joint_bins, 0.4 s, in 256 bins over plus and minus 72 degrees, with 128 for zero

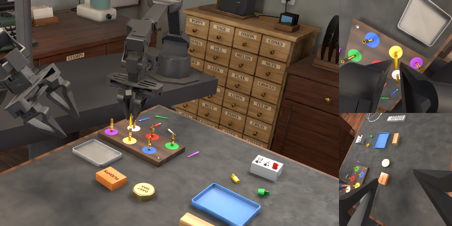R joints 20 9 98 29 40 147, 513 -233 203, 42 49 -76, 63 -77 -15, 66. L joints 54 39 63 0 79 169, 368 42 92, 0 1 -100, -91 -42 0, 16. Camera 1185 -601 597, -65 63 -42, 65 75 10

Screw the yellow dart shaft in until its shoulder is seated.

128 128 128 128 128 128 255 128 129 127 129 127 128 60
